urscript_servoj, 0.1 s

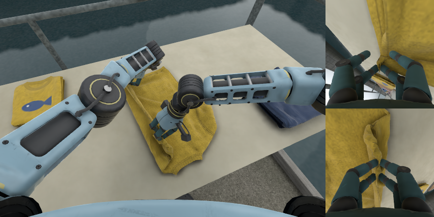R joints 84 33 -103 116 -93 56 141, 347 12 71, -11 38 -92, -47 80 38, 0, tips 19 -10 130, 19 6 132, -19 2 130, -19 -14 130. L joints 76 -16 -126 10 -100 79 -122, 639 165 47, 21 59 -78, -88 -24 -42, 40, tips 19 28 131, 19 -28 131, -19 -8 130, -19 9 130. Torso joints 694. Base. Head 0 57. Camera 124 0 580, 54 0 -84, 0 -100 0
servoj([1.4574, 0.5754, -1.8046, 2.0175, -1.6187, 0.9782, 2.4693]) # right
rq_move(255) # right
set_thumb([0.019, -0.010, 0.130]) # right
set_index([0.019, 0.006, 0.132]) # right
set_middle([-0.019, 0.002, 0.130]) # right
set_ring([-0.019, -0.014, 0.130]) # right
servoj([1.3259, -0.2809, -2.2017, 0.1726, -1.7403, 1.3785, -2.1292]) # left
rq_move(165) # left
set_thumb([0.019, 0.028, 0.131]) # left
set_index([0.019, -0.028, 0.131]) # left
set_middle([-0.019, -0.008, 0.130]) # left
set_ring([-0.019, 0.009, 0.130]) # left
set_torso([0.694])
set_base([0.000, 0.000, 0.0000])
set_head([-0.0008, 0.9988])

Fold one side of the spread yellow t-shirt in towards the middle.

servoj([1.4355, 0.6103, -1.8201, 1.9698, -1.5861, 0.9911, 2.3695]) # right
rq_move(254) # right
set_thumb([0.019, 0.012, 0.118]) # right
set_index([0.019, -0.026, 0.109]) # right
set_middle([-0.019, -0.026, 0.109]) # right
set_ring([-0.019, 0.015, 0.112]) # right
servoj([1.3243, -0.2827, -2.2015, 0.1683, -1.7407, 1.3778, -2.1319]) # left
rq_move(164) # left
set_middle([-0.019, 0.002, 0.125]) # left
set_ring([-0.019, -0.003, 0.124]) # left
set_base([0.000, 0.000, -0.0005])
